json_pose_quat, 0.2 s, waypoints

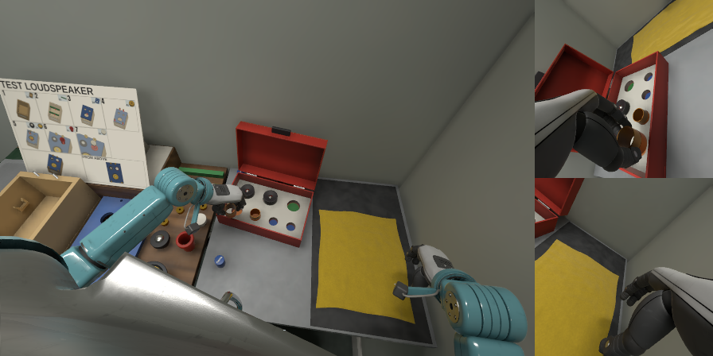R 378 -205 154, 0 0 -100, 100 -4 0, 65, tips 15 7 124, 21 87 126, 4 87 125. L 385 270 108, 9 12 -99, -77 64 1, 27, tips 15 -25 124, 22 -68 125, 4 -67 126. Base. Head 24 53. Camera 105 30 719, 56 24 -79, 40 -92 0
{"right": {"position": [0.378, -0.205, 0.154], "rotation": [0.001, -0.722, -0.692, -0.001], "gripper": 0.065, "thumb": [0.015, 0.007, 0.124], "index": [0.021, 0.087, 0.126], "middle": [0.004, 0.087, 0.125]}, "left": {"position": [0.385, 0.270, 0.108], "rotation": [0.064, -0.422, 0.904, 0.035], "gripper": 0.027, "thumb": [0.015, -0.025, 0.124], "index": [0.022, -0.068, 0.125], "middle": [0.004, -0.067, 0.126]}, "base": [0.000, 0.000, 0.000], "head": [0.413, 0.919]}

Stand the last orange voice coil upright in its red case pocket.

{"left": {"position": [0.421, 0.279, 0.089], "rotation": [0.076, -0.456, 0.886, 0.041], "gripper": 0.012, "thumb": [0.016, -0.040, 0.120], "index": [0.021, -0.057, 0.122], "middle": [0.004, -0.061, 0.124]}, "head": [0.411, 0.919]}
